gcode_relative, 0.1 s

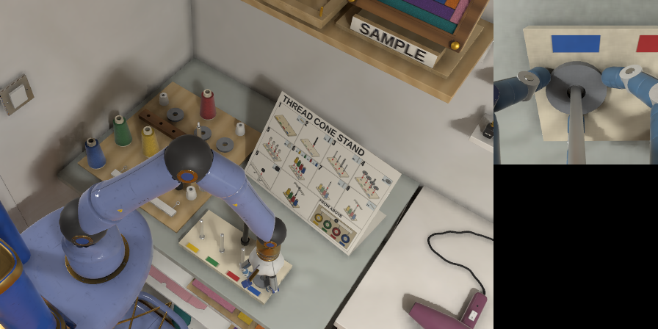R 317 -346 34, 0 1 -100, 50 87 1, 53, tips 0 -35 146, 30 18 146, -29 17 146. Base. Camera -275 -647 1439, 50 32 -80, 59 -81 4

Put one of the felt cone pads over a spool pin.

G91 G1 X0.0 Y0.0 Z0.0 A0.0 B0.0 C0.8 S50.8
M100 (thumb) 0.0 -2.1 0.1
M100 (index) 3.0 1.0 0.5
M100 (middle) -2.6 1.5 0.5
